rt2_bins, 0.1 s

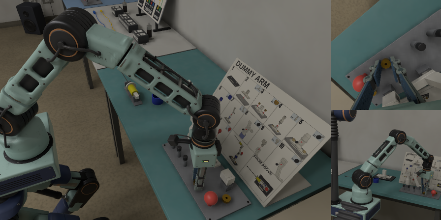R 493 -310 32, 0 0 -100, 34 94 0, 25. Base. Camera 203 -707 716, 32 70 -64, 91 -41 0

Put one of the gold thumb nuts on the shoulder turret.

0 128 128 128 128 128 128 231 128 128 128
